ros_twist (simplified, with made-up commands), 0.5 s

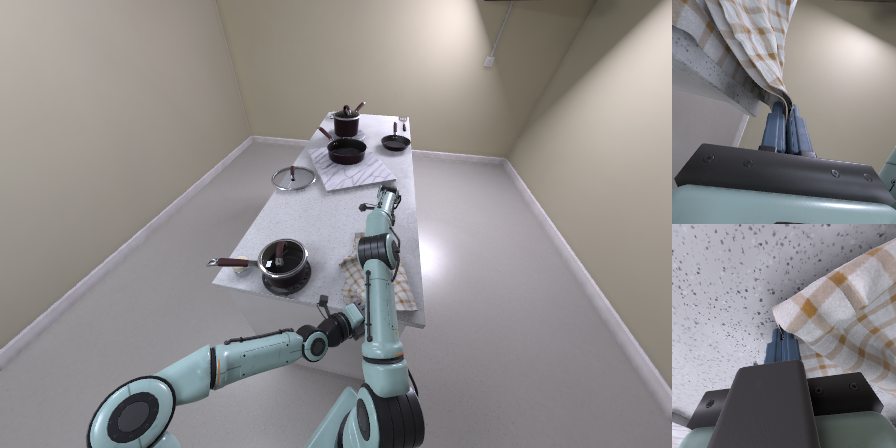R 310 -680 922, 3 -5 -100, -50 86 -6, 2. L 122 -366 1004, -24 -93 -29, -16 -25 95, 7. Camera 10 -61 1622, 48 -54 -69, -75 -67 0

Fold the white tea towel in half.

right_twist: {linear: {x: 0.000, y: 0.000, z: 0.000}, angular: {x: 0.00, y: 0.00, z: 0.00}}
right_gripper: {position: 0.002}
left_twist: {linear: {x: -0.008, y: 0.004, z: 0.000}, angular: {x: -0.02, y: 0.01, z: -0.01}}
left_gripper: {position: 0.006}
